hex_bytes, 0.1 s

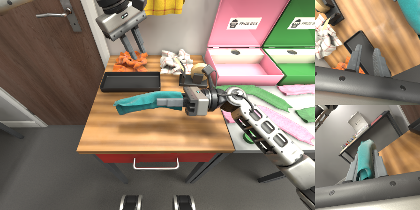R 9 312 262, -100 0 0, 0 46 89, 22. L -60 233 385, 29 96 3, -73 24 -64, 24. Base. Head 0 52. Camera 1249, 0 79 62, 100 0 0

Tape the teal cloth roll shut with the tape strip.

8008008007FF7FD893E487EE7CC81583B80D873C7D800800800800800
